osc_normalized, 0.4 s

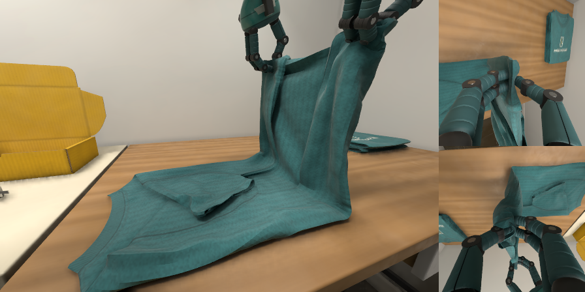R 435 -199 277, 36 11 -93, -32 95 -1, 0, tips 0 -8 142, 12 10 144, -12 8 144. L 631 -132 278, 32 -39 -87, 18 -87 46, 3, tips 0 11 143, 12 -10 144, -12 -9 144. Base. Head 0 15. Camera 192 0 183, 97 0 -26, 0 -100 0

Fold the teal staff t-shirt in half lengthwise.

[-0.012, 0.024, -0.007, 0.000, 0.000, 0.000, 1.00, 0.000, 0.000, 0.000, 0.000, 0.000, 0.000, 0.000, 0.000, 0.000, -0.007, 0.024, -0.007, 0.000, 0.000, 0.000, 1.00, 0.000, 0.000, 0.000, 0.000, 0.000, 0.000, 0.000, 0.000, 0.000, 0.000, 0.000, 0.000, 0.000, 0.000]
